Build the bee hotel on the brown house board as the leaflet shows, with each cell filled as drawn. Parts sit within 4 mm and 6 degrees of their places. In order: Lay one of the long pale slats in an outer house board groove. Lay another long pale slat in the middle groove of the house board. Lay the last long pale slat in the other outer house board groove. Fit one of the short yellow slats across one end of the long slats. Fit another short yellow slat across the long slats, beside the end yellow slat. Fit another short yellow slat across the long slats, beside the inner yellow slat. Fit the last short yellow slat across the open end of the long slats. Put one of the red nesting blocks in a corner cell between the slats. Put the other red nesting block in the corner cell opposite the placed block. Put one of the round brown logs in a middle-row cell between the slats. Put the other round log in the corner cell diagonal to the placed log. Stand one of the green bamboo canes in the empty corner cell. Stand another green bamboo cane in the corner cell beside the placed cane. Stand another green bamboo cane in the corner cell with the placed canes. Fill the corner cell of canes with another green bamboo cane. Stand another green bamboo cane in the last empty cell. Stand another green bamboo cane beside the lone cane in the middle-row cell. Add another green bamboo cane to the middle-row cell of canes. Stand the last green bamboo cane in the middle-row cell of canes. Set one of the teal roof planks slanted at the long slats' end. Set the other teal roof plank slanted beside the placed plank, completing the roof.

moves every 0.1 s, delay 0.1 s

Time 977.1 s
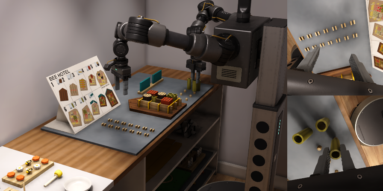C521 R577710844500600500572501431023e597615894 L475684729500600500448500585067e496596675

R464477463500505500500e460476466
R459483459500505500500e458482461
R457487457500505500500e459487459
R457488458499505500500e464489458
R458488458499505500500e468491459
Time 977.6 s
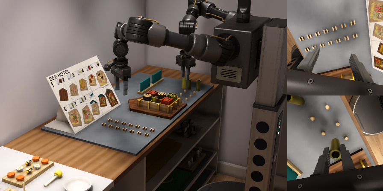C521 R559701825500600501566501425023e579605878 L475684729500600500448500585067e496596675

R458487457500506500500
R458487457500506500500
R457487457500505501500
R457487458500505501500
R458487459500505501500
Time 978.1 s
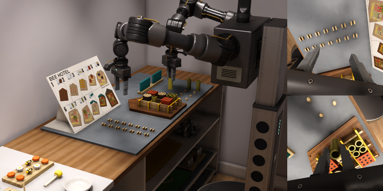C521 R537694804501600500559500419023e564602856 L475684729500600500448500585067e496596675

R459488459500505500500e483495450
R462492461500505500500e486497450
R473505472500504501500
R486518487
R496517497
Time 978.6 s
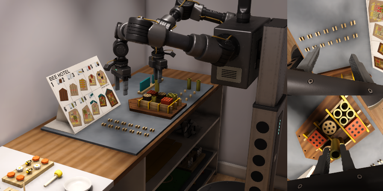C521 R520692786501600501552500415023e556601832 L475684728500600500448500585067e496596675

hold
R501501501
hold
hold
R501509500
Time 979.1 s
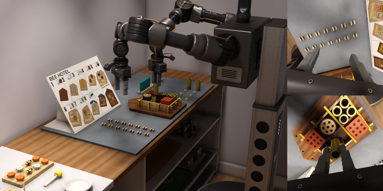C521 R519695786500600500552500415023e555604831 L475684729500600500448500585067e496596675

R502517500
R502520499
R501518498
R500519498
R500519500
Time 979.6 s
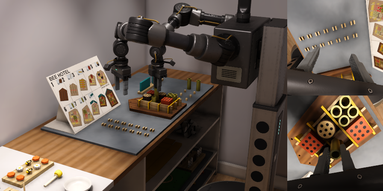C521 R520703786500600500552500415023e554609831 L475684729500600500448500585067e496596675

R500522501
R499522502
R499517501
R499509501
R500503500
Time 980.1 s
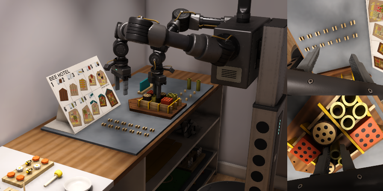C521 R520713786500600500552500415023e553617830 L475684729500600500448500585067e496596675

hold
hold
hold
R501500500500500500512
hold
hold
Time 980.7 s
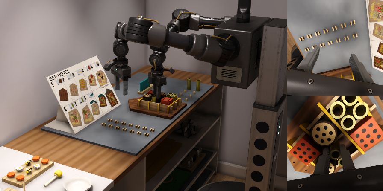C521 R520713786500600500552500415023e553618830 L475684729500600500448500585067e496596675

R500500500
Re500496498
hold
hold
hold
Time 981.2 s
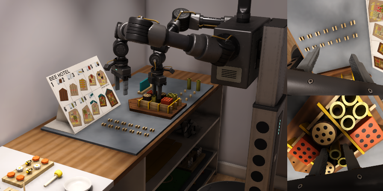C521 R520713786500600500552500415035e553617830 L475684729500600500448500585067e496596675

R500488501
R502477503500499500500
R509473515500495500500
R519478528500489499500
R526488540500485499500
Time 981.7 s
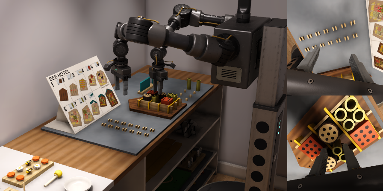C521 R522705789500600501556501417035e554612833 L475684729500600500448500585067e496596675

R530497546500483500500e518487548
R531501548500482500500e520491547
R532502547500481500500e523492547
R532502547500482499500e525494545
R532502548500482499500e528494544
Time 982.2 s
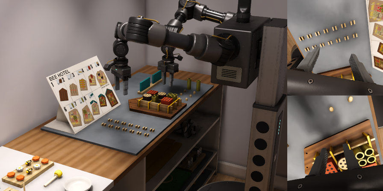C521 R537704812499600500578501438035e563606856 L475684729500600500448500585067e496596675

R531502547500482500500e530495542
R531503547500482500500
R531502547500482500500
R531502548500482499500
R531502547500482499500
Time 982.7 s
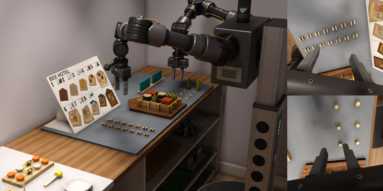C521 R552705835499600500594501465035e579604877 L475684729500600500448500585067e496596675

R531502547501482500500e542498533
R532502547501482500500
R530502544500483500500e548508531
R525502538500485500500e545513528
R520502530500488500500
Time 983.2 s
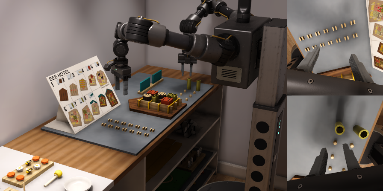C521 R568706858499600500600501494035e601604895 L475684729500600500448500585067e496596675

R511501517
hold
hold
hold
hold
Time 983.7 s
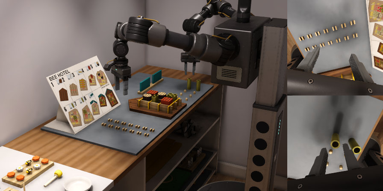C521 R571707864499600500600501502035e611607900 L475684729500600500448500585067e496596675

R501510500500499500500
R500520500
R500526499
R500524500
R500516500
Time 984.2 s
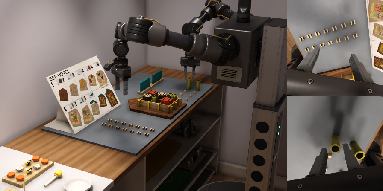C521 R571714864500600500600500503035e609612900 L475684729500600500448500585067e496596675

hold
hold
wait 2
R500500500500500500483
hold
hold
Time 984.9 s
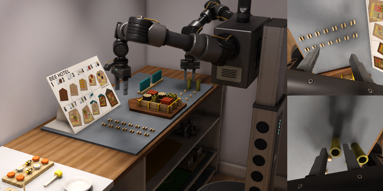C521 R571717864499600500600501503035e608615900 L475684729500600500448500585067e496596675

hold
hold
hold
R501500500500500500493
R501500500500500500504
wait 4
R500487500
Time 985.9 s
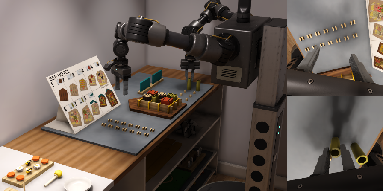C521 R572717864499600500600501503024e609615900 L475684729500600500448500585067e496596675

R498475497500499500500
R491469485500496500500e488474490
R484472470500493499500
R476478458500489499500
R472485452500488500500
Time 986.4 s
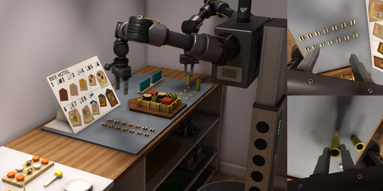C521 R569707858499600500600501508024e604606897 L475683729500600500448500585067e496596675

R471489450500487500500
R472490450500487500500
R472490450500487500500e458490460
R472490449499487500500e461491457
R472490450499487500500e466491458
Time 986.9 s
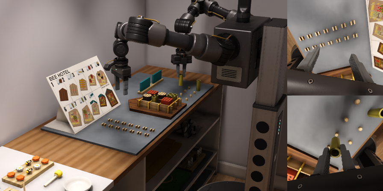C521 R554700834500600500596500529024e582602880 L475684729500600500448500585067e496596675

R471490450499487501500
R472491451500488501500
R472490450500487501500
R472490451500487500500
R471490450500487500500e479493450
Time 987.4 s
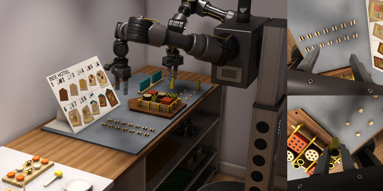C521 R540696810500600500587500550024e566598858 L475684729500600500448500585067e496596675

R471490450500487500500e482493448
R472490451500487501500e485495449
R473491450499488501500e488497448
R475495454499489500500
R483507469500492500500
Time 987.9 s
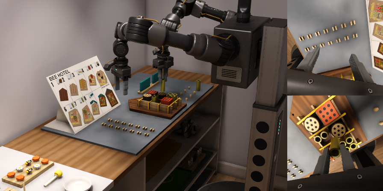C521 R526691785500600500574500568024e557596832 L475684729500600500448500585067e496596675

R491518486
R498517497500499501500
R500508501
hold
hold
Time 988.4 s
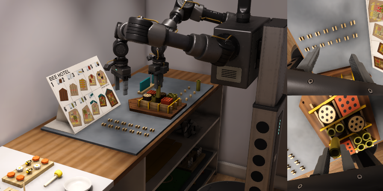C521 R521696777500600500569500573024e554600822 L475684729500600500448500585067e496596675

hold
R500508501
R501516502
R501520502
R500519502
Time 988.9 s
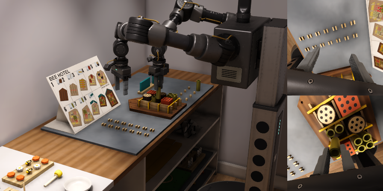C521 R521699777500600500569500573024e554602822 L475684729500600500448500585067e496596675

R500519501
R500519500
R500521498
R500522498
R500517499
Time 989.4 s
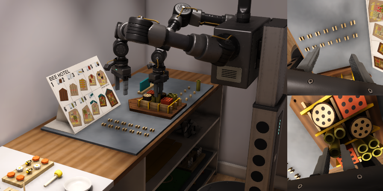C521 R521708777500600500569500573024e552609822 L475684729500600500448500585067e496596675

R500509500
hold
hold
hold
hold
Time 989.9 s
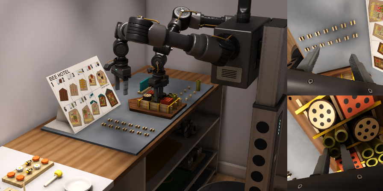C521 R521713777500600500569500573024e552613821 L475684729500600500448500585067e496596675

R500500500500500500518
hold
hold
hold
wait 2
R500488500
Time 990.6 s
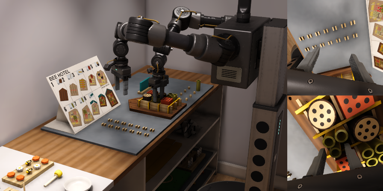C521 R521713777500600500569500573042e552613821 L475684729500600500448500585067e496596675

R502477503500499500500
R511472514500496500500
R522477526500491500500e509474531
R529487537500488500500e511480540
R533496542500487499500e513486544
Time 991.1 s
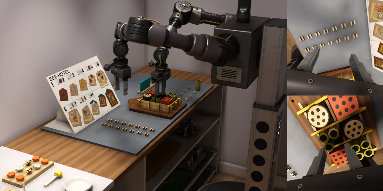C521 R525704782499600500564500577042e554605828 L475684729500600500448500585067e496596675

R535502544500486499500e515491547
R535503543500486499500e517491546
R536502544500486500500
R536502544500486500500
R536502544500486500500
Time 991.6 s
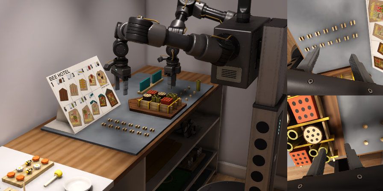C521 R542704803500600500545500589042e562600850 L475684729500600500448500585067e496596675

R535502544500486499500
R535502544500486499500e528496540
R535502544500486499500
R536502544501485500500
R535502543500486500500
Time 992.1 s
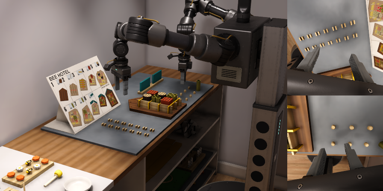C521 R560705824500600499522501598042e575598871 L475684729500600500448500585067e496596675

R536502544500486500500e545512545
R535502544500486500500e551514545
R535503544501486500500e554513541
R534503542501486500500e557517537
R529502535501488499500e551516530
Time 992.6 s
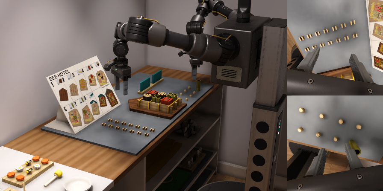C521 R577706846499600499497501600042e599603893 L475684729500600500448500585067e496596675

R522501527500491499500e541510520
R512500515
hold
R500500500
hold
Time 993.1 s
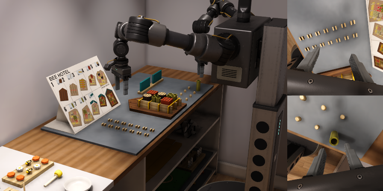C521 R587706857500600499485501599042e616607902 L475684729500600500448500585067e496596675

hold
R500508500
R500516500
R500521500500499500500
R500519500
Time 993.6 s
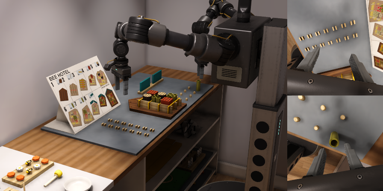C521 R587710857500600500485500599042e615610902 L475684729500600500448500585067e496596675

R500513500e499515501
hold
hold
hold
hold
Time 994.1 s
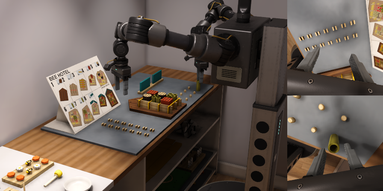C521 R587715857500600500484500599042e614615902 L475684729500600500448500585067e496596675

R500500499500500500476
hold
hold
hold
hold
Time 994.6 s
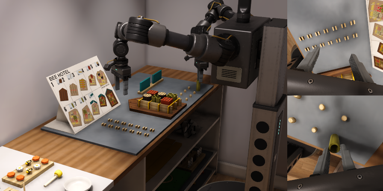C521 R587715857500600500484500599024e614615902 L475684729500600500448500585067e496596675

hold
R500500500500500500493
R500500500500500500504
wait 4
R500487500
R498474497
R488467485
R477471470
R467478459
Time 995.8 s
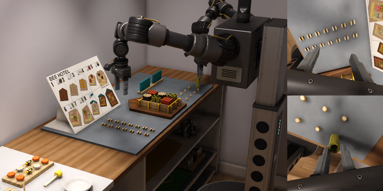C521 R585707855500600499484501599023e613609901 L475684729500600500448500585067e496596675

R463485454e443482464
R462489453e445483459
R462489453
R463489453
R463489453
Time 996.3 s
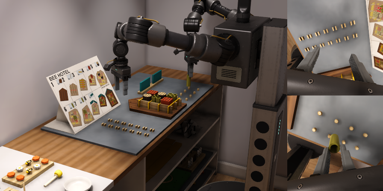C521 R567699833501600500484500599023e586600883 L475684729500600500448500585067e496596675

R462489453
R462489452
R463489453e472492454
R463489453e475492453
R463489454
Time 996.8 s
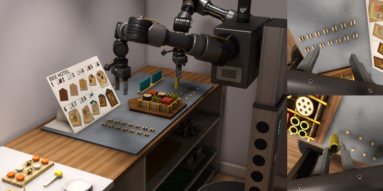C521 R548693810501600500484500599023e568597860 L475684729500600500448500585067e496596675

R463489454
R463490453
R465493456
R476506469
R488518485
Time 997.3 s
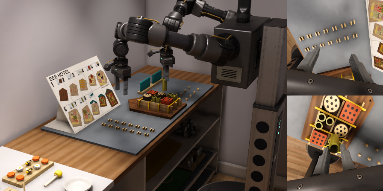C521 R530688787501600500484500599023e558595836 L475684729500600500448500585067e496596675

R496517497
R499508501
hold
hold
hold
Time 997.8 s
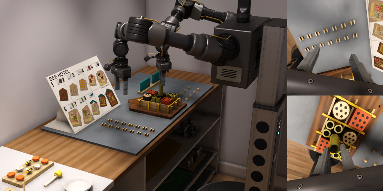C521 R527694783500600500484500599023e556600831 L475684729500600500448500585067e496596675

R500507501
R500515501
R499519500
R498518500
R499517500
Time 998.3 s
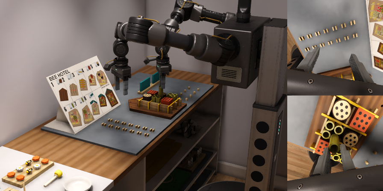C521 R526698783500600500484500599023e555603831 L475684729500600500448500585067e496596675

R500516500
R501517500
R501518500
R501514500
R500508500
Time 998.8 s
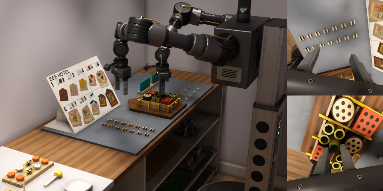C521 R526707783500600500484500599023e553609830 L475684729500600500448500585067e496596675

hold
hold
hold
R500500501500500500519
hold
hold
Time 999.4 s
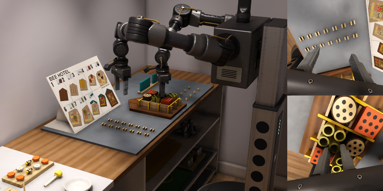C521 R526709783500600500484500599023e553611830 L475684729500600500448500585067e496596675

hold
hold
hold
hold
hold
R500490500e502488500
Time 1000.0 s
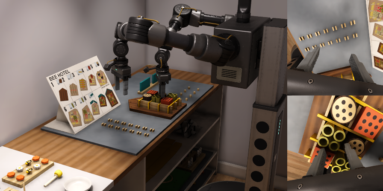C521 R526709783500600500484500599042e553611830 L475684729500600500448500585067e496596675

R500481500e503483500
R501483500
hold
hold
hold
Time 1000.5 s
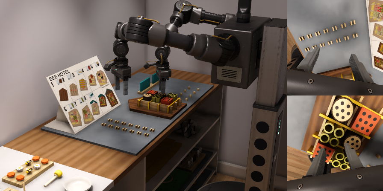C521 R526704783500600500484500599042e554606830 L475684729500600500448500585067e496596675

B500500501
B500500511
B500500528
R500500498 L500500498 B500500546
B500500556
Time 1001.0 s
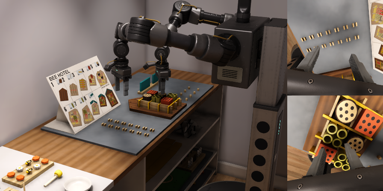C521 R525704780500600499480501598042e551606828 L476684724500600500445500583067e499596670

L500500496 B500500558
R500499499 L501500499 B500500549
B500500534
B500500514
R500500504 L499499504
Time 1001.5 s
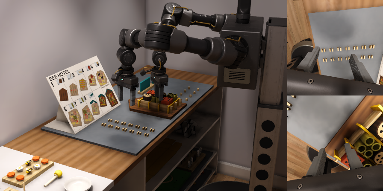C521 R521704759500600500463500593042e538606811 L483684695500600501430499572067e516597647

hold
R500500501
hold
L501500499
hold
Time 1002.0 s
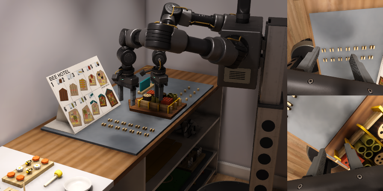C521 R521704759500600500462500593042e538606811 L483684695500600500430500572067e516596647

hold
hold
hold
hold
R498500513500497500488
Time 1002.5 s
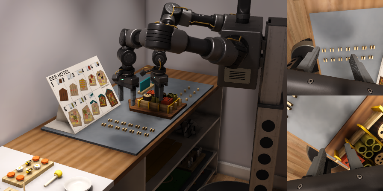C521 R521704759500600500462500593042e538606811 L483684695500600500430500572067e516596647

R495500528500494500500
R492500545500491500500
R491501554500489500500
R490501559500488500500
R489501560500488500500
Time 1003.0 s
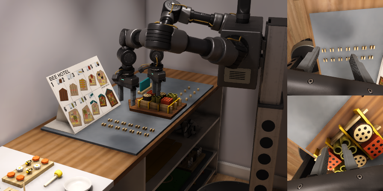C521 R518704777500600500451500587030e538605824 L483684695500600500430500572067e516596647

R489500559500488500500
R490500559500488500500e513492541
R490500560500488500500
R490500560500488500500
R489501559500488500500
